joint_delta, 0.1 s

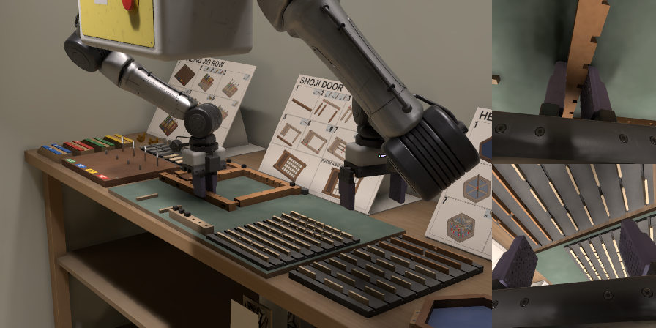R joints 14 47 -51 128 39 -95 -15, 303 -220 153, 0 0 -100, -96 26 0, 94. L joints 18 59 -69 109 40 -63 -34, 289 320 35, 0 0 -100, 100 0 0, 19. Torso joints 625. Base. Camera -652 -1125 581, 57 78 -27, 80 -59 -1

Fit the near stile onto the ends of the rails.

L506496502492506497493481 B500500500
